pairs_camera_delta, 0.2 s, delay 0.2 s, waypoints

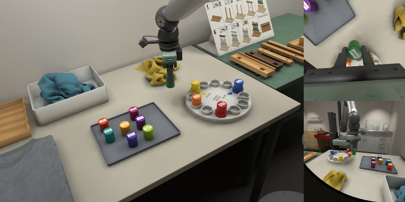R 68 -86 894, 9 79 61, 2 -61 79, 33. Base. Camera 1361, -9 -80 -60

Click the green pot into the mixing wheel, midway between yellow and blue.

position x=+47 y=-19 z=+17 rotation rx=-0.5 ry=+0.0 rz=-0.2 grip=-10 | base forward=+0 left=+0 turn_left=+0.0
